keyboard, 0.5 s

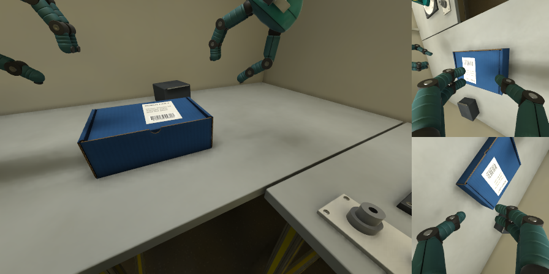R 51 41 356, -53 82 20, -76 -57 30, 53, tips 0 -36 146, 12 34 147, -12 34 147. L -231 21 256, 55 82 15, -79 57 -23, 52, tips 0 35 145, 12 -34 147, -12 -34 146. Base. Head -11 31. Camera 1048, 0 52 85, 100 0 0

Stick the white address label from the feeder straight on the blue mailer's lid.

esc
